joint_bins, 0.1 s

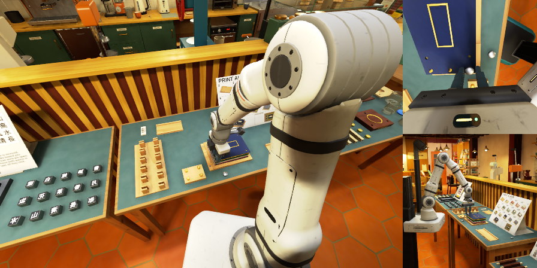R joints -24 16 132 0 32 -94, 400 152 65, 0 0 -100, -88 -47 0, 26. Torso joints 466. Base. Head 9 49. Camera 0 162 667, 65 10 -75, 16 -99 0

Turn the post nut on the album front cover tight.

128 128 128 128 128 116 0 128 128 128 128 128 128
